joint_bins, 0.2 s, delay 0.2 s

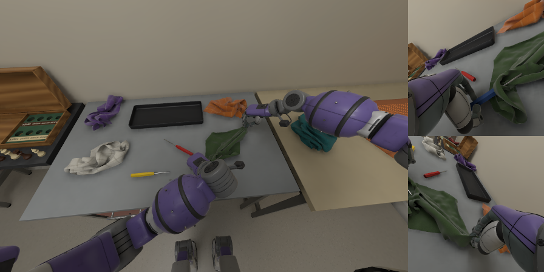R joints 79 58 -78 83 103 -37 -44, 532 -247 847, 4 6 -100, 61 79 7, 0, tips 17 46 121, 23 57 126, 6 51 123, -10 43 56. L joints 35 6 -63 113 -25 -113 83, 343 -12 819, 0 0 -100, -86 -51 0, 3, tips 18 -33 107, 18 -58 108, 7 -45 63, -10 -42 56. Torso joints 465. Base. Head -5 55. Camera 142 -6 1342, 57 -5 -82, -9 -100 0

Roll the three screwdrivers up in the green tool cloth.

128 128 129 126 130 127 125 0 128 128 128 128 128 128 128 128 128 128 128 128 125 136 129 137 131 129 124 0 128 128 128 128 128 128 128 128 128 128 128 128 128 128 128 128 128 128
